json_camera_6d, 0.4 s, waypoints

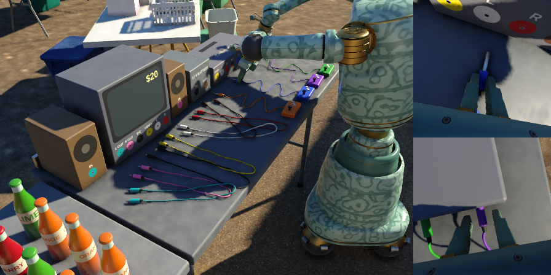R 247 -452 1888, -28 64 72, 54 -51 67, 32. L 154 -271 1699, -27 66 70, 48 -54 69, 12. Base. Camera 804, -4 -81 -59
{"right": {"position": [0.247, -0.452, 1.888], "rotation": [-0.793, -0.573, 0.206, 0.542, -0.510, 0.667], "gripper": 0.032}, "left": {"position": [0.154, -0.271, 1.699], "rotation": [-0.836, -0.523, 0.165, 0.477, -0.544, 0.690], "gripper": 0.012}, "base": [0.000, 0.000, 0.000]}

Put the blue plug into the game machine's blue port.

{"right": {"position": [0.249, -0.456, 1.882], "rotation": [-0.793, -0.573, 0.206, 0.542, -0.510, 0.667], "gripper": 0.032}, "left": {"position": [0.154, -0.283, 1.691], "rotation": [-0.836, -0.524, 0.164, 0.477, -0.545, 0.689], "gripper": 0.000}, "base": [0.000, 0.000, 0.000]}
